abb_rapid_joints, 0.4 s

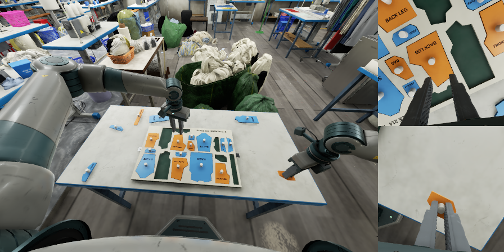R joints 83 82 -99 138 -103 80 39, 370 -398 76, 0 0 -100, 32 -95 0, 12. L joints 93 27 -107 104 88 -73 -122, 576 95 73, 1 -1 -100, 33 94 0, 32. Torso joints 703. Base. Head 4 49. Camera 133 3 625, 66 4 -75, 7 -100 0
T_ROB_R: MoveAbsJ [83.1,81.7,-99.3,138.2,-103.2,80.1,39.1], vmax, fine, tool0;
T_ROB_R: g_MoveTo 12.4;
T_ROB_L: MoveAbsJ [92.9,26.9,-107.5,104.1,88.1,-73.2,-122.3], vmax, fine, tool0;
T_ROB_L: g_MoveTo 31.6;
Set_torso [703.0];
Set_base [0.0,0.0,0.0];
Set_head [3.8,48.7];

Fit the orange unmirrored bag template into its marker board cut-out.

T_ROB_R: MoveAbsJ [83.5,67.5,-99.0,138.7,-103.3,81.9,53.6], vmax, fine, tool0;
T_ROB_R: g_MoveTo 0.4;
T_ROB_L: MoveAbsJ [94.1,40.4,-109.3,104.7,88.4,-72.7,-127.0], vmax, fine, tool0;
Set_torso [702.2];
Set_base [0.1,-0.1,0.0];
Set_head [3.7,48.7];
